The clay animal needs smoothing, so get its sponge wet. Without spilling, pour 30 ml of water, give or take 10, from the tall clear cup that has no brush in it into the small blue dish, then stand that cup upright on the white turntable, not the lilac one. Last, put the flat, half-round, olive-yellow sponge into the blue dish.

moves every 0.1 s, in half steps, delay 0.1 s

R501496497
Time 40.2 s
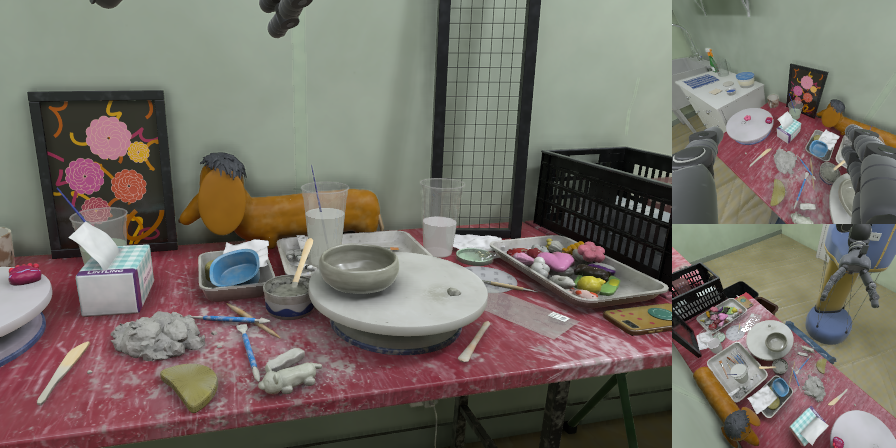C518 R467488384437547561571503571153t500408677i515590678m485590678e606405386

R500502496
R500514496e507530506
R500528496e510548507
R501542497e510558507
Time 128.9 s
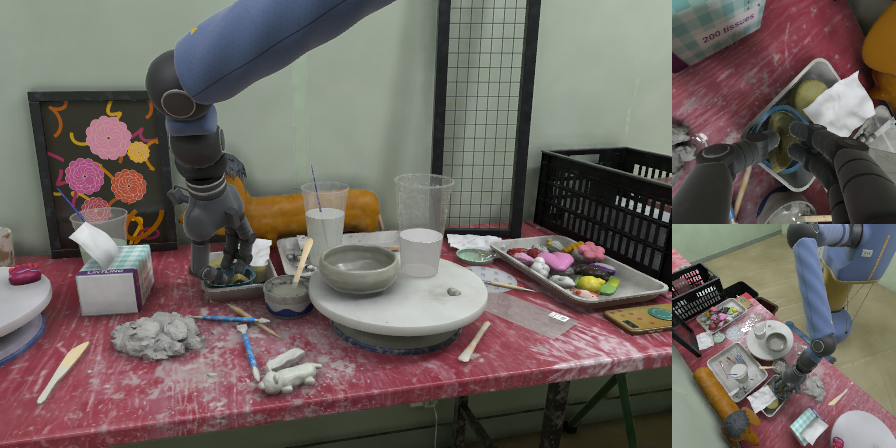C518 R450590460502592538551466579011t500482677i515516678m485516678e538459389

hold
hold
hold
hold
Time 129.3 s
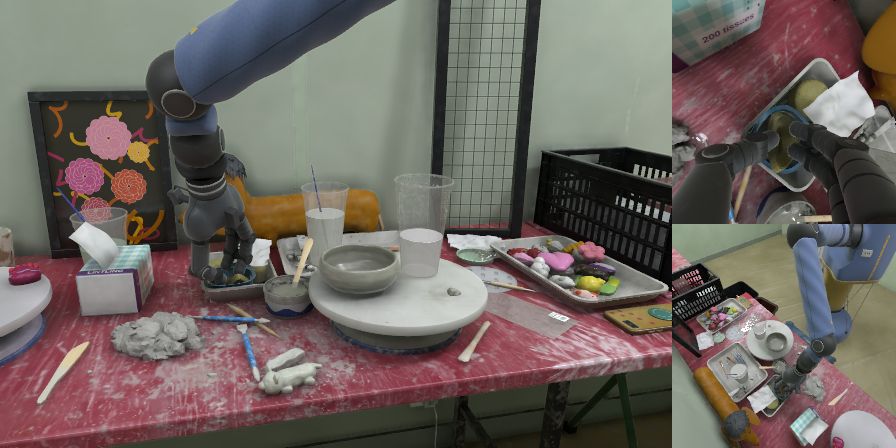C518 R450590460502592539551466579012t500482677i515516678m485516678e538459389

hold
hold
hold
hold
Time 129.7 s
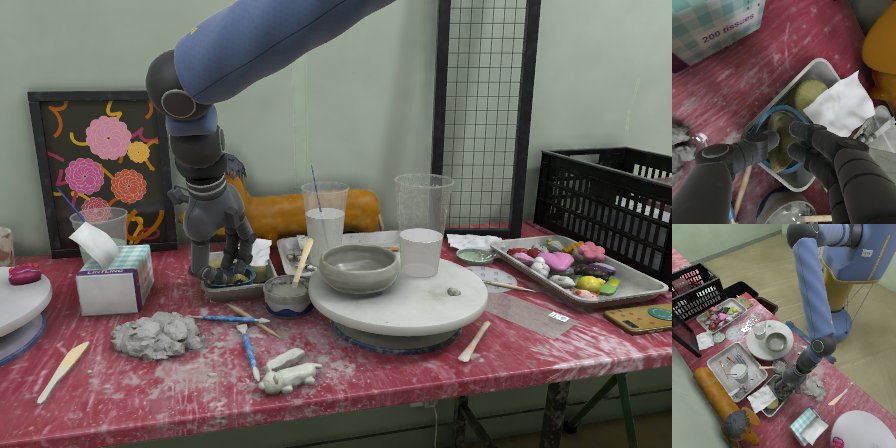C518 R450590460502592539551466579012t500482677i515516678m485516678e538459389

hold
hold
hold
hold
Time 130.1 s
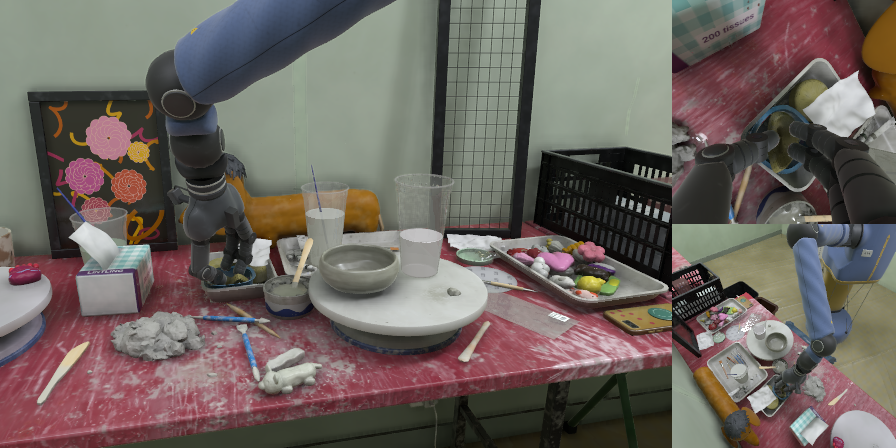C518 R450590460502592539551466579012t500482677i515516678m485516678e538459389

hold
hold
hold
hold
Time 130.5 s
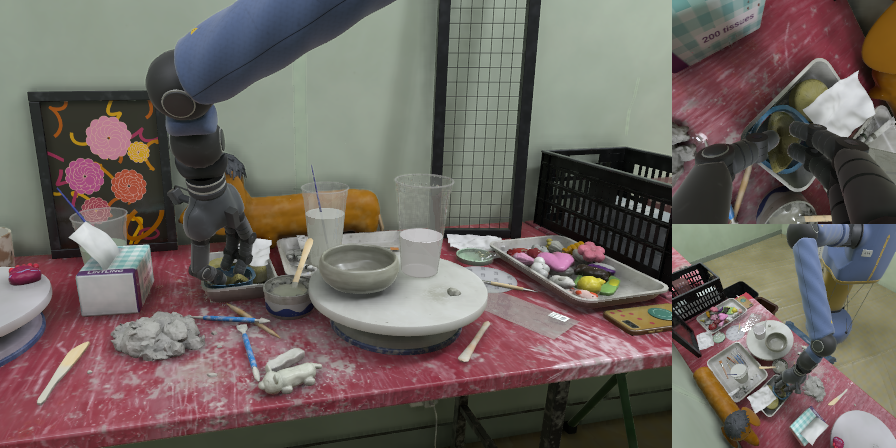C518 R450590460502592539551466579012t500482677i515516678m485516678e538459389

hold
hold
hold
hold
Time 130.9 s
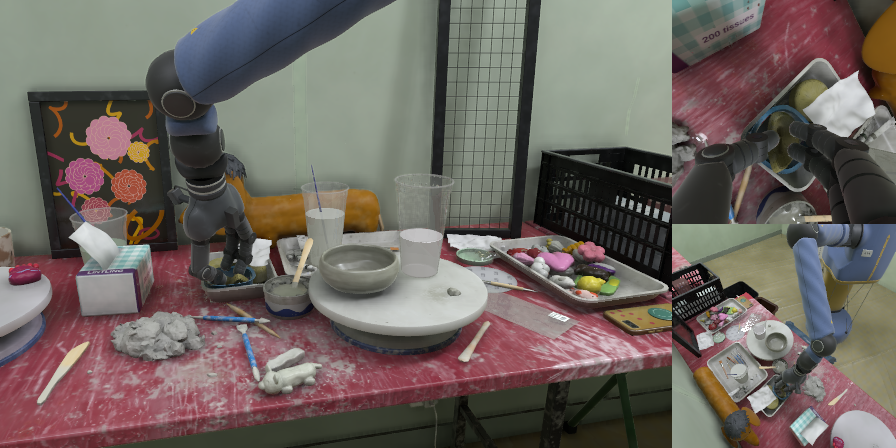C518 R450590460502592539551466579012t500482677i515516678m485516678e538459389

hold
hold
hold
hold
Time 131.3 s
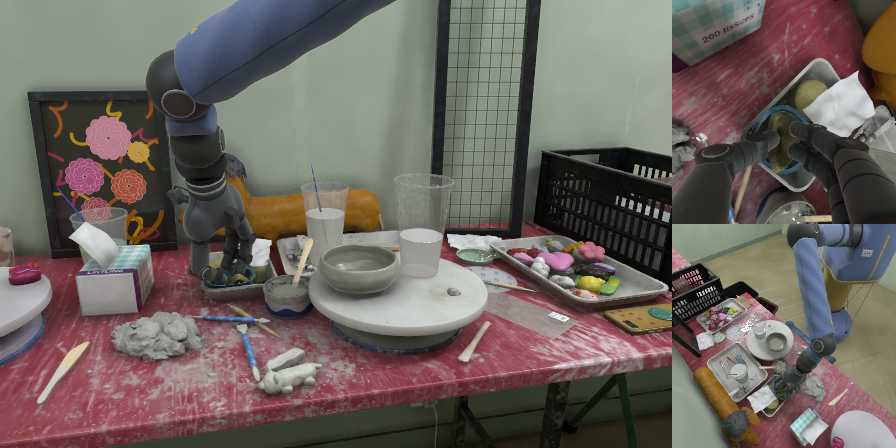C518 R450590460502592539551466579012t500482677i515516678m485516678e538459389

hold
hold
hold
hold
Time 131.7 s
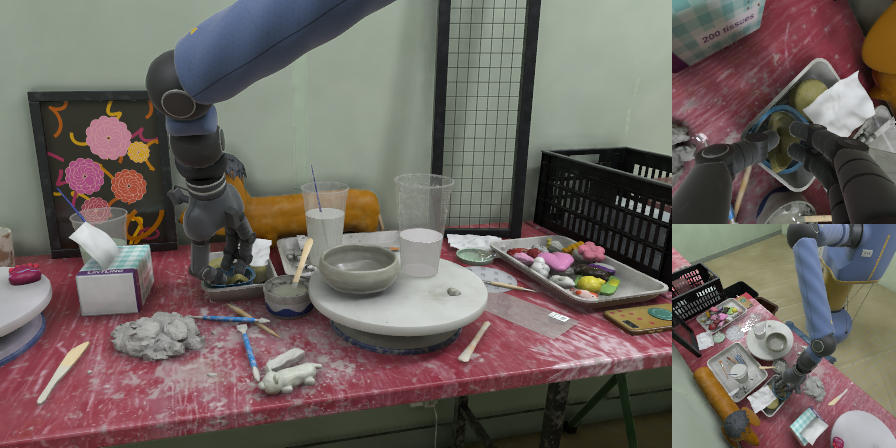C518 R450590460502592539551466579012t500482677i515516678m485516678e538459389

hold
hold
hold
hold
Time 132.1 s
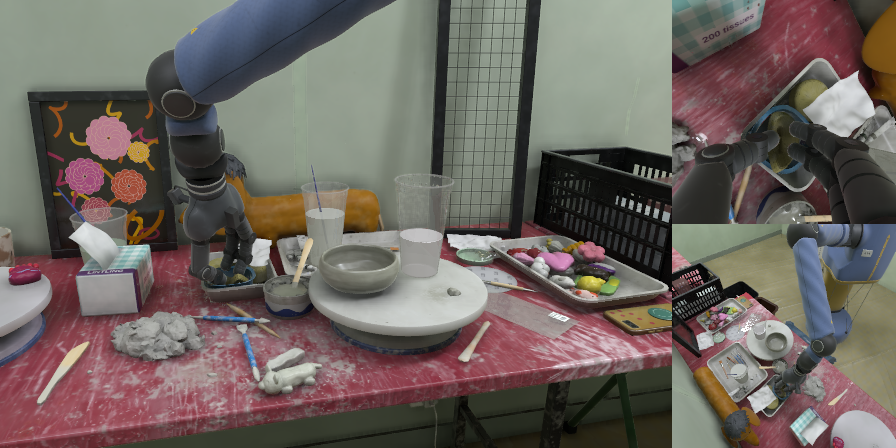C518 R450590460502592539551466579012t500482677i515516678m485516678e538459389

hold
hold
hold
hold
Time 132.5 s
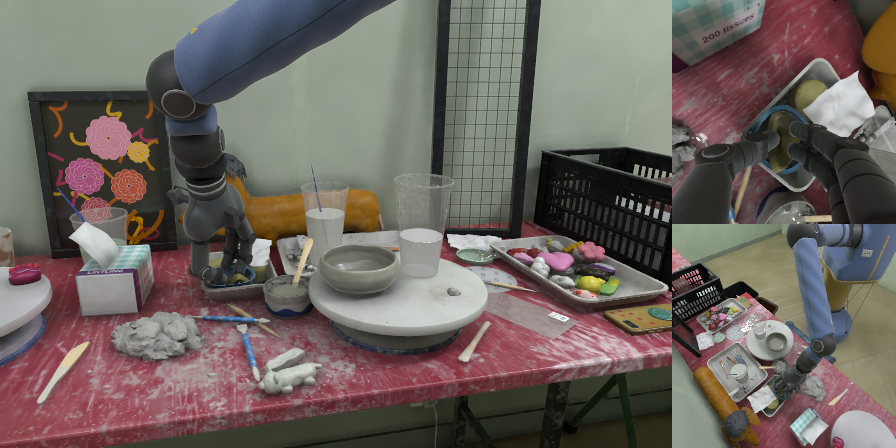C518 R450590460502592539551466579012t500482677i515516678m485516678e538459389

hold
hold
hold
hold
